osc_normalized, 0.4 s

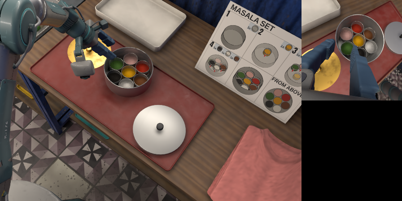R 694 46 117, 25 -50 -83, -89 -46 0, 46. Base. Camera 109 -280 1050, 45 11 -89, 38 -92 7

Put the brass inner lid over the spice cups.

[0.041, 0.277, -0.049, -0.207, -0.146, 0.379, -0.02, 0.000, 0.000, 0.000]
